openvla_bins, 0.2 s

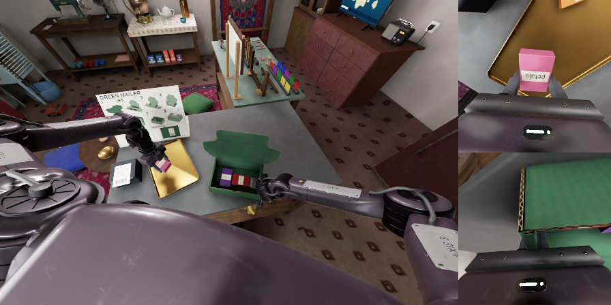R 161 138 784, 10 -1 100, -99 -14 9, 9. L -333 66 774, 16 61 78, 41 -76 51, 54. Base. Head 20 56. Camera 1537, 0 -56 -83

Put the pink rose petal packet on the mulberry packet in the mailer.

128 128 128 128 128 128 0 148 129 122 128 113 102 120 128 128 128 128 128
